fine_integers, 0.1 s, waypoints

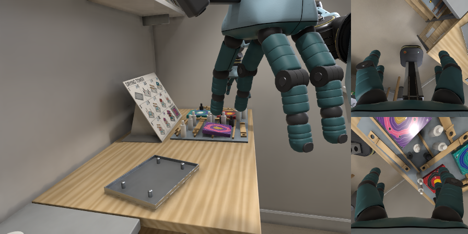R 27 -713 162, 0 0 -100, 23 -97 0, 112, tips 19 -66 131, 19 66 131, -19 66 131, -19 -66 131. L 497 40 303, 0 0 -100, 0 -100 0, 112, tips 19 66 131, 19 -66 131, -19 -66 131, -19 66 131. Base. Camera 667 241 372, -32 -91 -26, -94 35 -6
2661,-71255,16227,31187,3613,3,11170,1856,-6589,13114,1857,6573,13120,-1857,6578,13118,-1857,-6573,13120,49746,4026,30265,-31395,0,32,11170,1857,6611,13104,1857,-6609,13103,-1857,-6608,13104,-1857,6615,13101,0,0,0

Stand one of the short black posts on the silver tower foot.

2661,-71255,15827,31188,3615,6,11170,1856,-6583,13116,1857,6567,13123,-1857,6567,13123,-1857,-6567,13123,49755,4040,30264,-31406,-1,16,11170,1857,6611,13104,1857,-6609,13103,-1857,-6608,13104,-1857,6615,13101,4,7,3
